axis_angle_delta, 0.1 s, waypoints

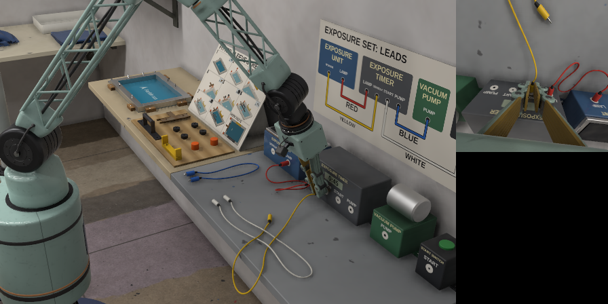R 735 -449 61, 38 0 -92, 0 100 0, 11. Base. Camera -150 -1519 886, 43 78 -46, 88 -48 0

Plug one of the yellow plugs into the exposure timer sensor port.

position: 0.9 0.0 0.0; rotation: -0.16 -0.99 -0.05 1.0; gripper: 0.0
base: 0.0 0.0 0.0
